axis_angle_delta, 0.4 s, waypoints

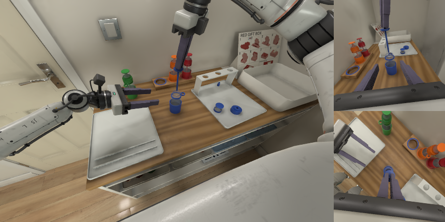R 530 -221 1132, 16 11 -98, 58 -81 0, 7. L 513 -92 1017, 14 -94 -32, -99 -15 0, 72. Base. Head -20 49. Camera 144 -27 1341, 62 -23 -75, -34 -94 0

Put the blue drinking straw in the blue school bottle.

right position: 0.0 0.0 -6.5; rotation: -0.47 0.88 0.00 5.7; gripper: 0.4
left position: 0.0 0.0 0.0
base: 0.0 0.0 0.0
